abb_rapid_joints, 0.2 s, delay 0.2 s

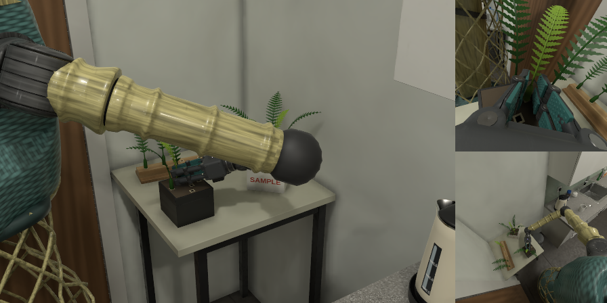R joints 61 51 85 98 -33 -67 73, 540 -93 132, -56 78 -30, 82 58 -3, 18. Torso joints 835. Base. Camera -433 -1130 893, 68 59 -44, 64 -76 -3
MoveAbsJ [61.3,50.5,84.7,98.1,-33.1,-67.4,72.6], vmax, fine, tool0;
g_MoveTo 18.4;
Set_torso [834.8];
Set_base [0.0,0.0,0.0];

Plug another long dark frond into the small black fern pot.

MoveAbsJ [62.7,52.6,84.6,97.0,-31.8,-68.2,72.4], vmax, fine, tool0;
g_MoveTo 28.4;
